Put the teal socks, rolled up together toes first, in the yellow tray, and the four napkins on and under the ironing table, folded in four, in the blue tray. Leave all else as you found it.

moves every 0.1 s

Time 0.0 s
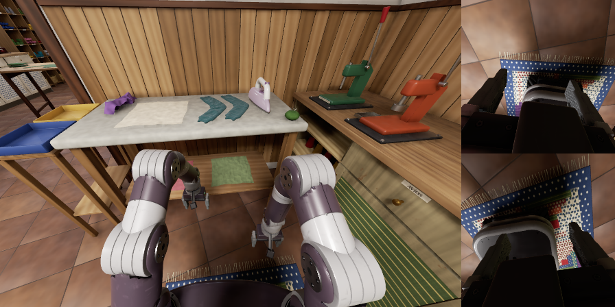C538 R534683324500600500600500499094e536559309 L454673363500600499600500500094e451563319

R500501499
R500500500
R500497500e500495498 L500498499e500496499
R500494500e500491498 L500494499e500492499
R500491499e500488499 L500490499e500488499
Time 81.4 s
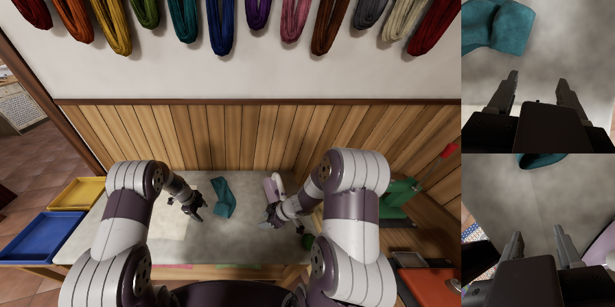C538 R533664338456587521547502588050e552549298 L464671350534594503478511403062e446560302

R516502479 L532505516505514497500
R516502478501500500500 L532505516505515497496
R516501479501500500500 L531505515504515497500
R514501480501500500500 L529506513504513497500
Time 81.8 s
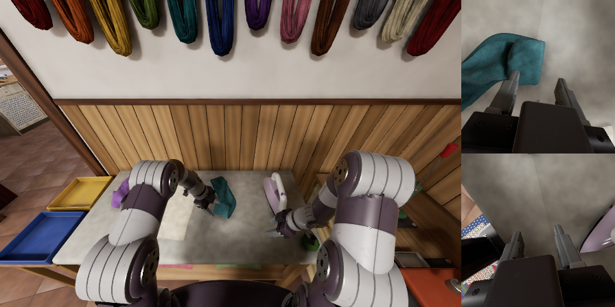C538 R540664330456586524547500588050e557548293 L478673358538593500458517411058e451565308

R508502487 L520510507504508498500
L510512500504502498500
R500502498500500500500 L503509497
R499501498
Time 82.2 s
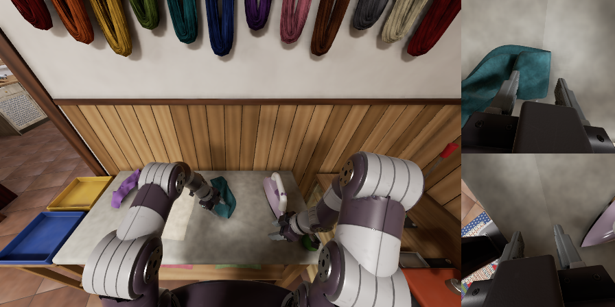C538 R541665328456586524547500588050e559548292 L482677359540592502454521414058e454569310

L499500498500500500500
hold
hold
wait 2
R499502498 L499501498
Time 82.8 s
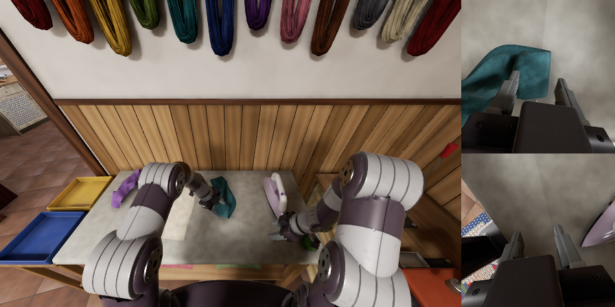C538 R541665328456586524547500588050e559548292 L482677359539592501454521414058e454569310

hold
L499500498
hold
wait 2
L499505498
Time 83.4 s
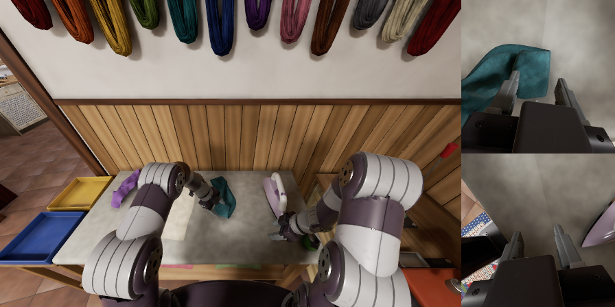C538 R541665328456586524547500588050e559548292 L482677359539592501454521414058e454569310

L499509498501500499500
L499511498
L499511498
L500509498501500500500
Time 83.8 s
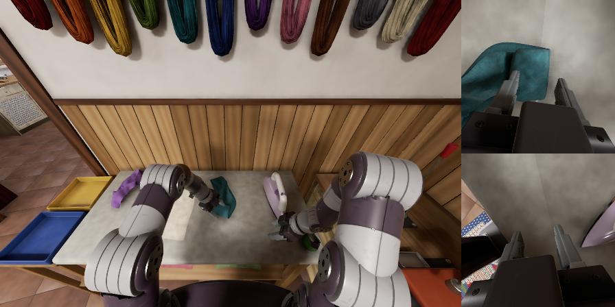C538 R541665328456586524547500588050e559548292 L482681359540592502454522414058e454572311

L500508498
L500507498
L500506498
L500504498
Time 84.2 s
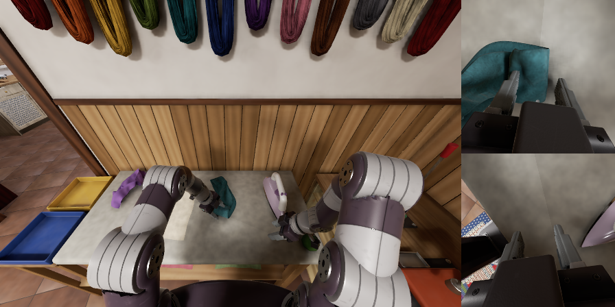C538 R541665328456586524547500588050e559548292 L482684359540592502454522414058e454574312

hold
hold
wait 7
L500501498
L500502498
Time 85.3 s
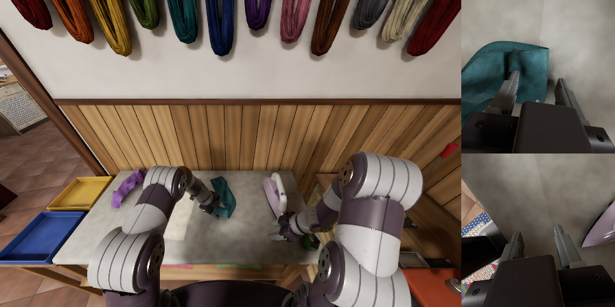C538 R541665328456586524547500588050e559548292 L482684359540592503454522414058e454574312

L500502498
L500502498
L501502498501500499497
L501502499
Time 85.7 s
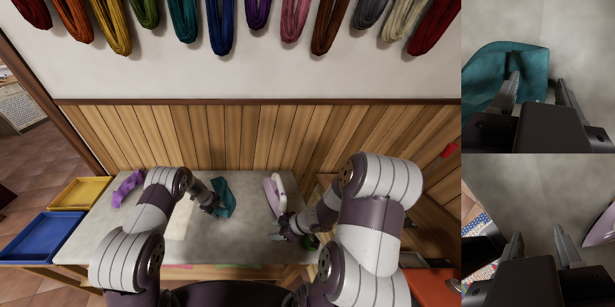C538 R541665328456586524547500588050e559548292 L482685359540591503454523414055e454575313

L501501501502500499496
L502501501503500499500
L502500501504500498496
L502500502504500497500
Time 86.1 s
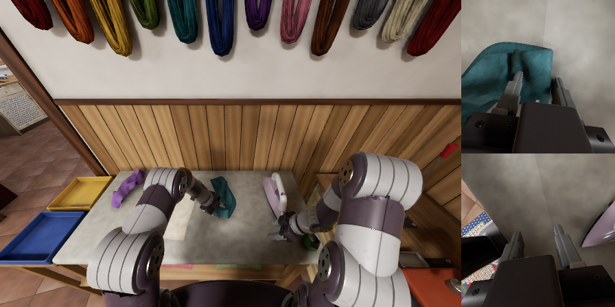C538 R541665328456586524547500588050e559548292 L483685360542591506455527415048e454576312

L502501502505500497496
L502501502506500497500
L502500501506500497496
L502501502506500497500
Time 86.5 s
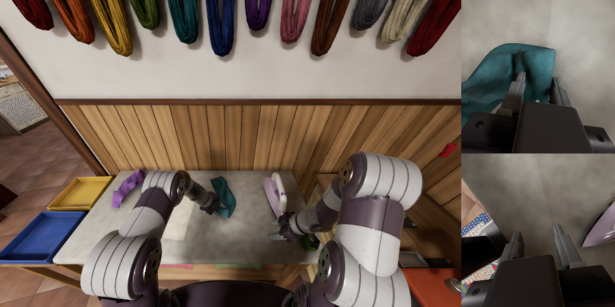C538 R541665328456586524547500588050e559548293 L484685362546588513456535417040e453577311

R500502499 L502500502507499496496
L502501503508499496500
L501500501509500496496
L502500502508501496500
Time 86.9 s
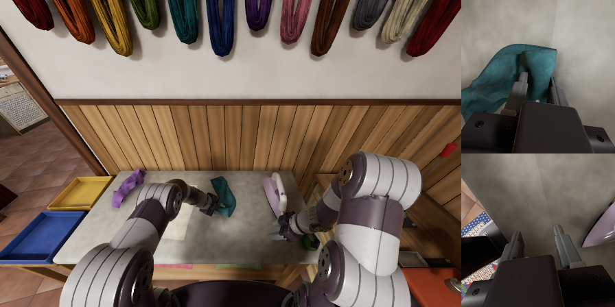C538 R541665328456586524547500588050e559548293 L484685363550584522459546421034e452582302

L501500501505501497496
L501500501
L501499500501500500496
hold
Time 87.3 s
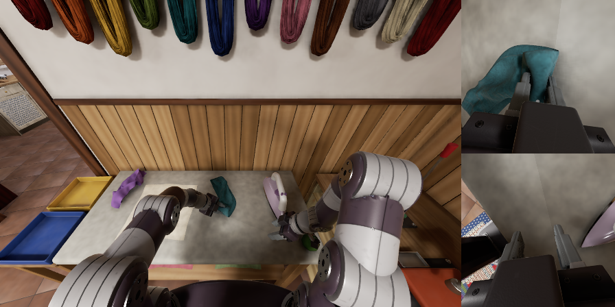C538 R541665328456586524547500588050e559548292 L484684364552581525459550424026e451586298

L500499498500499500496
L500500498
L501501498500500500496
hold
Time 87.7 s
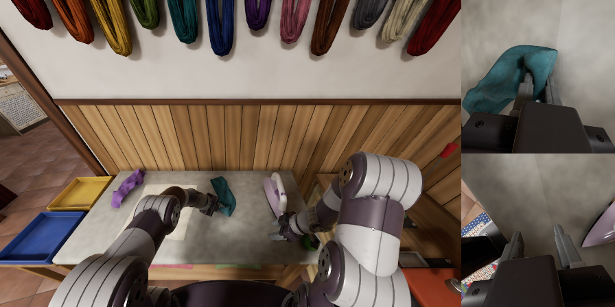C538 R541665328456586524547500588050e559548292 L485684364552581526460550423019e451586298

L500501498501500500496
hold
L500501497500500500497
hold
